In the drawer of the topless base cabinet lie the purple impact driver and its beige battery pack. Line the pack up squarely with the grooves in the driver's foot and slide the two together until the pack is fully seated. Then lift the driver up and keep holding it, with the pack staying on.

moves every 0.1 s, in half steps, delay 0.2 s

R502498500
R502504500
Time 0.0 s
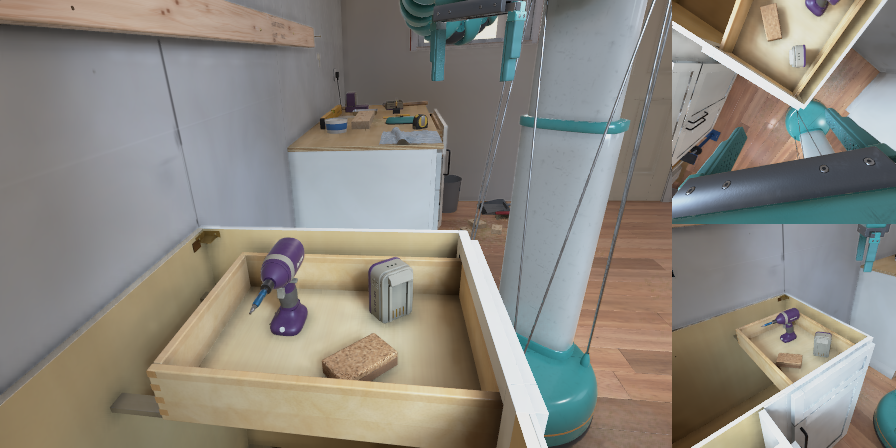C524 R551513402500600500441500581110e551455456

R504512501e500514498
R504524501e500526498
R502536500e500536500
R502546500e500548498
R504556501e500556500
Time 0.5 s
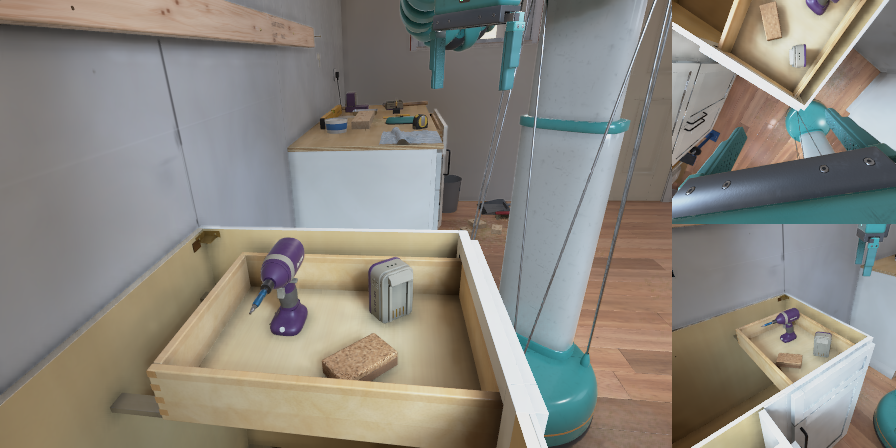C524 R551517402500600500441500581110e551458456

R504560501e500556500
R502554500e500552500
R502546500e500546500
R502544500e500546500
R502544500e500548500
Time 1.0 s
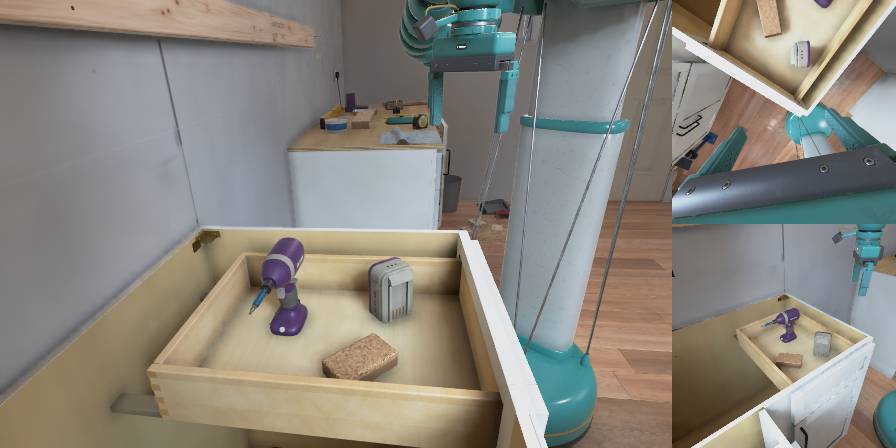C524 R551532402500600500441500581110e551472457

R502542500e500546498
R504544501e500546498
R504544501e500546498
R502544500e500546498
R502540500e500542498
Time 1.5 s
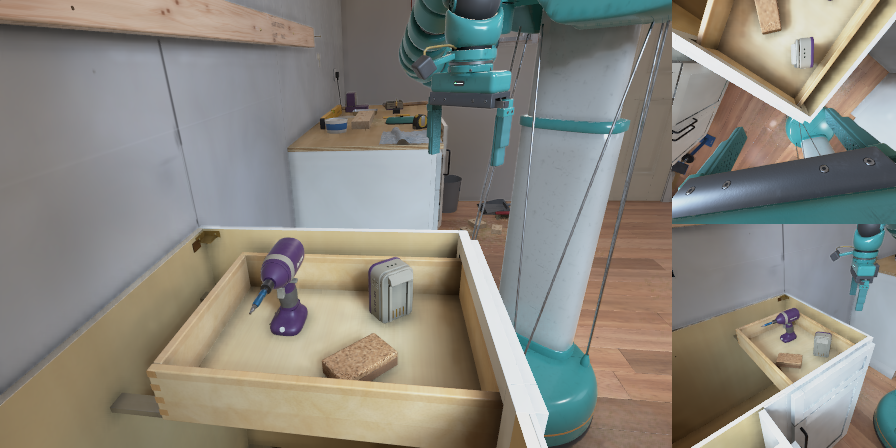C524 R551544402500600500441500580110e551485457

R502532500e500538498
R502520500e498528498
Re498514498
R504502499
hold
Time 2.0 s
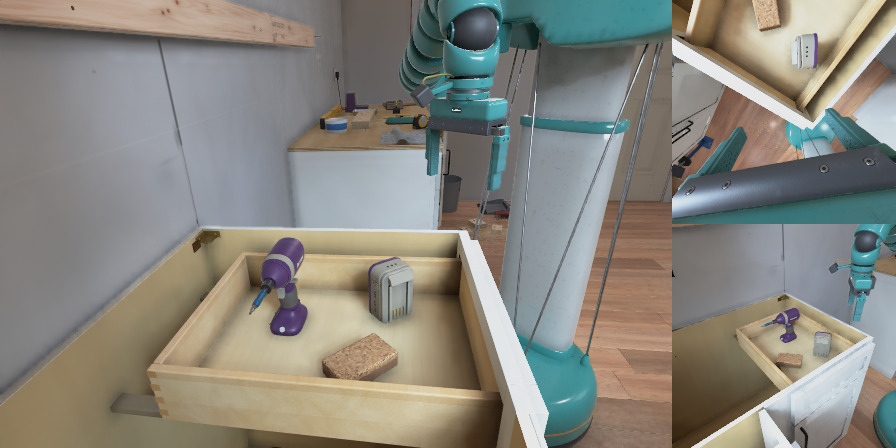C524 R551552403500600500441500581110e551495456

hold
hold
R496506501500512500500
R487516501498528500500
R473532502498550500500e482528508
R462542504498568498500
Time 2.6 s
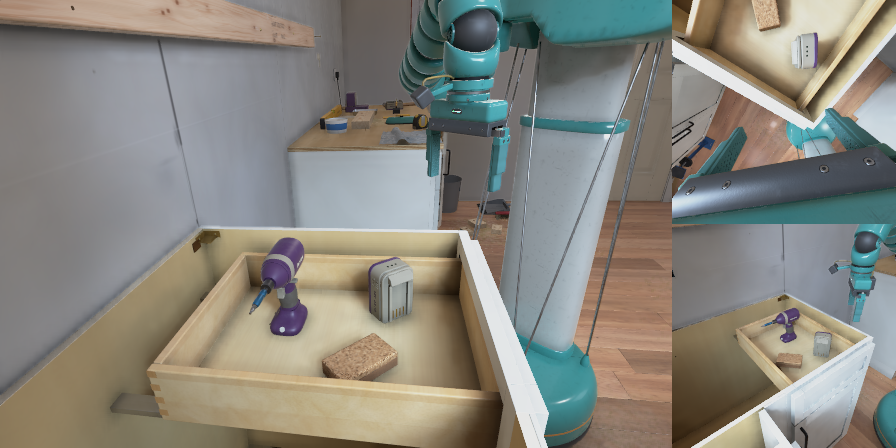C524 R551553402500600500443500582110e551496456

R456548504497580497500
R456552504497586497500
R456554504497586495500
R456552504497586495500
R454550502497586495500
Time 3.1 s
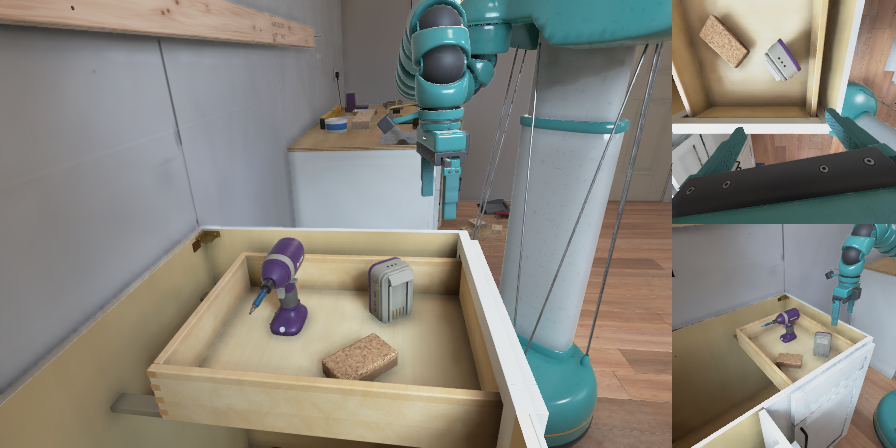C524 R540565403501600497503503600110e545503459

R456550504497584495500
R458546503497578495500e478508505
R462540504499572496500e481508504
R471532502499558496500
R482524500498540498500
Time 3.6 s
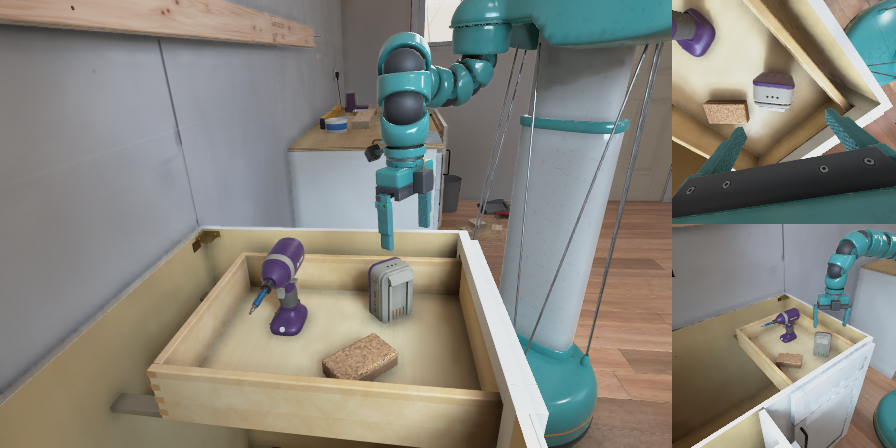C524 R528579404504600494573502569110e538509462

R490512500498522500500
R498504502500508500500
hold
hold
hold
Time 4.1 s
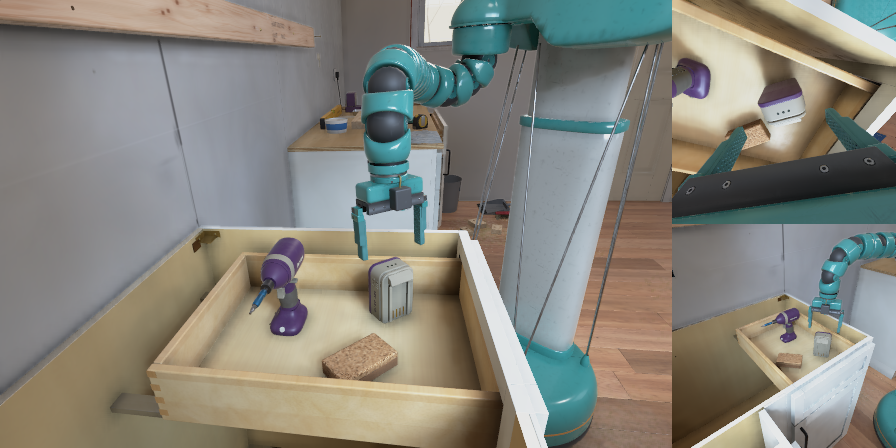C524 R523585405504600492591500541110e536510462

hold
R504498499e492542506
R506498499
hold
R502498500
hold
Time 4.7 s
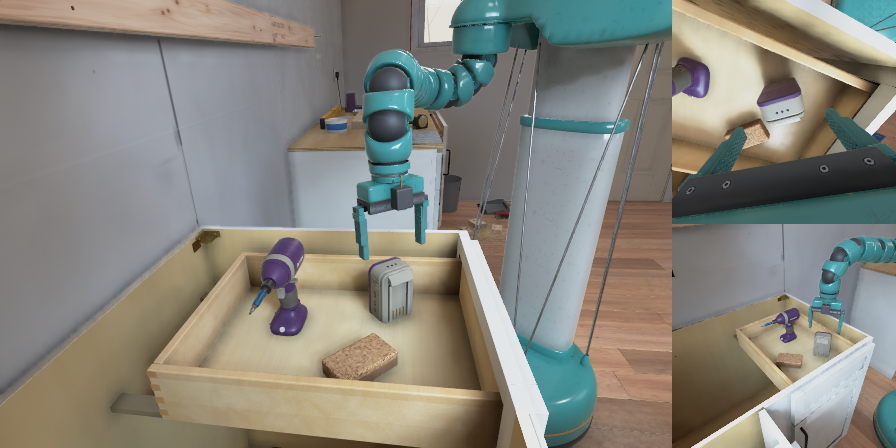C524 R523584404504600492591500542110e535515463

hold
R502508498500498500490
R502520498500494500500
R502536500500492500500
R502548500500492500500
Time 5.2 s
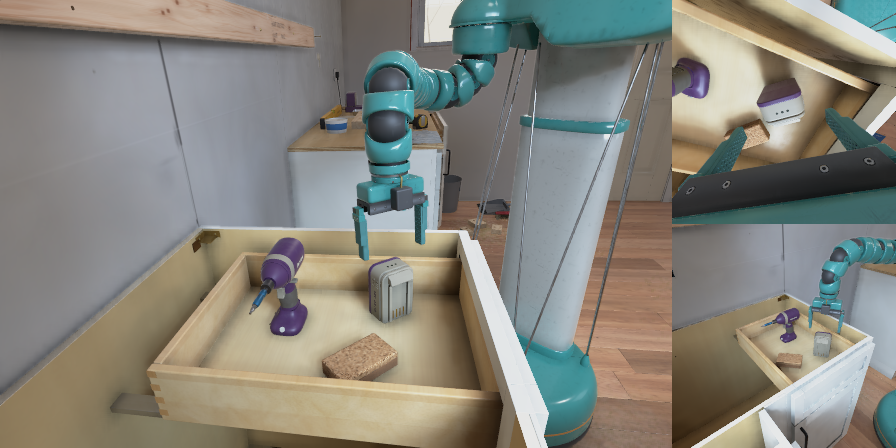C524 R523585404504600492591500542110e535515462

R504554499
R505552495498498502500
R505544495
R503534497
R502522498
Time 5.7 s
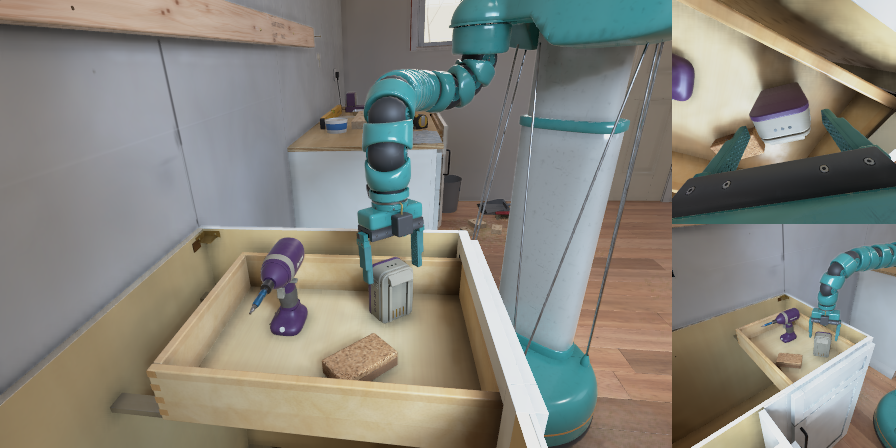C524 R523598404504600492588500547100e536521461

R502512500
R504504501
Re502528502
hold
R500500500500500500460
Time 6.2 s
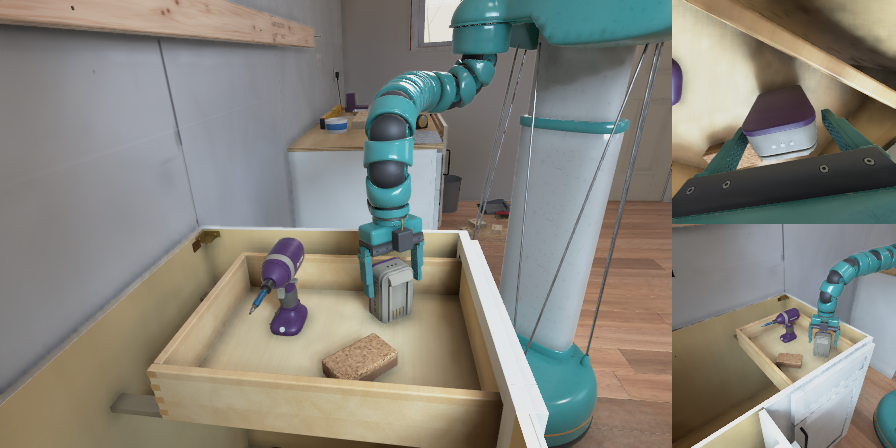C524 R523604404504600492588500547100e536524460

R500498500500500500460
R502498498500500500460
hold
hold
R504498501500500500460
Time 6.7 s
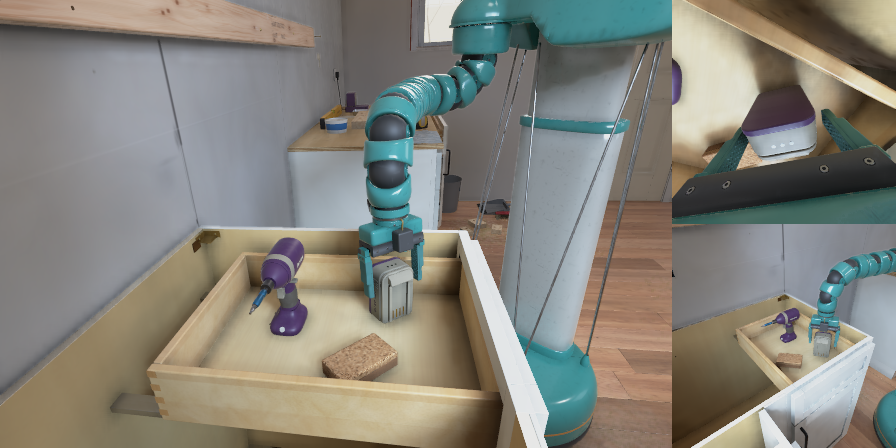C524 R523604403504600492588500547100e536527461

R504498501500500500490
R504498501500500500490
R502498500500500500490
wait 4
R502492498
R502484498
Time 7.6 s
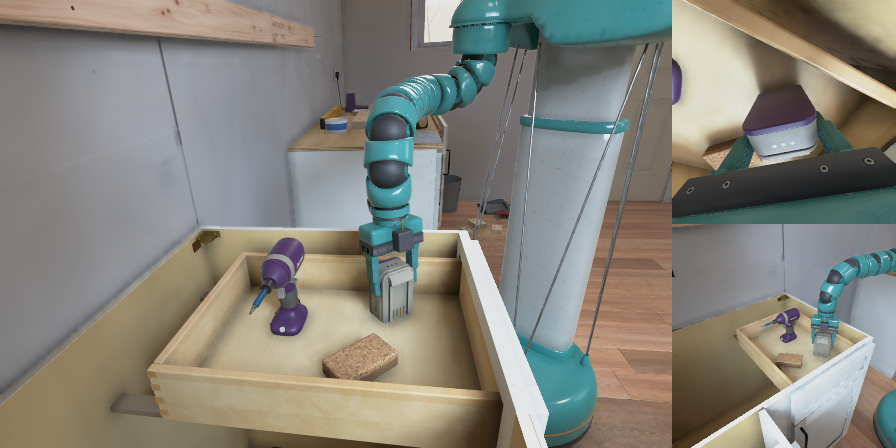C524 R523603403504600492588500547073e536527461

R506474493496500499500
R509472486491500496500
R514478474484500490500
R519488463476500486500
R518494455471500485500
